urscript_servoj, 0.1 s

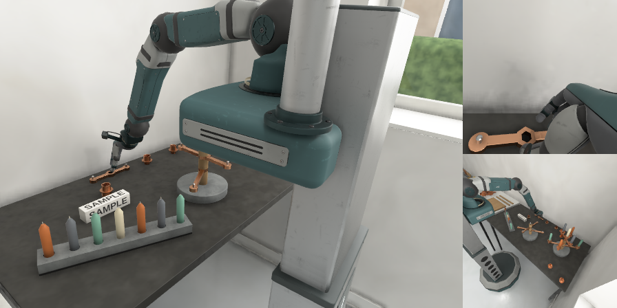R joints 11 89 65 -15 33, 725 -97 802, 21 29 -93, 80 -60 0, 25, tips 15 19 124, 15 75 125, 6 43 74. Torso joints 841. Base. Camera -203 561 1342, 49 -78 -40, -83 -55 7
servoj([0.1905, 1.5549, 1.1263, -0.2677, 0.5736])
rq_move(189)
set_thumb([0.015, 0.019, 0.124])
set_index([0.015, 0.075, 0.125])
set_middle([0.006, 0.043, 0.074])
set_torso([0.841])
set_base([0.000, 0.000, 0.0000])

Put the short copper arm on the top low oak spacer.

servoj([0.1845, 1.5816, 1.0892, -0.2571, 0.5715])
rq_move(188)
set_base([0.000, 0.000, -0.0002])
